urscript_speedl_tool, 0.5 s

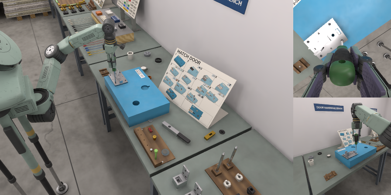R -212 783 1195, 0 100 0, -18 0 -98, 30. Base. Camera 1042, 0 67 74, 100 0 0

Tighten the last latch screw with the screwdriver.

speedl(in_tool([0.001, -0.001, 0.000, 0.00, 0.00, 0.77]), a=5)
rq_move(253)
set_base([0.000, 0.000, 0.000])
